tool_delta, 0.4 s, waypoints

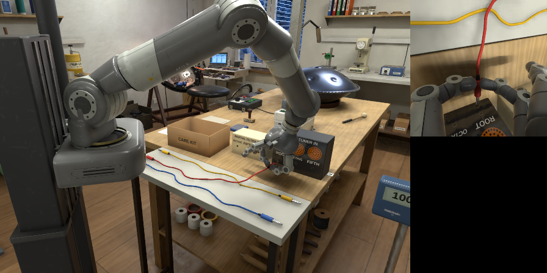R 236 482 926, -25 94 24, -62 -35 70, 5, tips 0 -16 157, 30 97 176, 0 12 159, -30 94 177. Base. Camera 522, 0 36 93, 100 0 0

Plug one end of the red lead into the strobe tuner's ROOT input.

R489500502497503484495t500516491i500498501m500475483r500500500 B500500500
